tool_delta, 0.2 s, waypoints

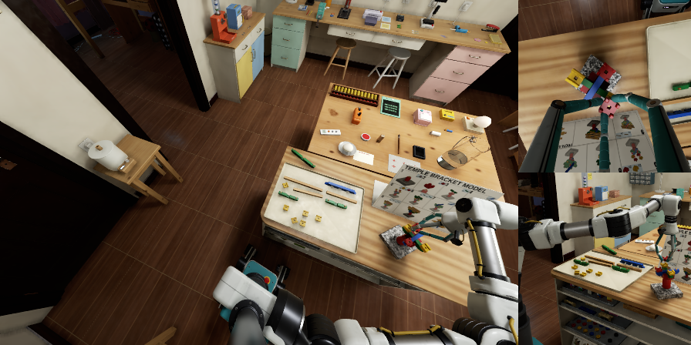R 728 826 150, -3 100 2, -47 -4 88, 23, tips 0 -10 199, 19 11 199, -20 11 199. Base. Camera 1006, -1 88 48, 100 1 0

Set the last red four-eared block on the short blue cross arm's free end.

R464462509500499508485t500502499i492498498m509498498 B500500500
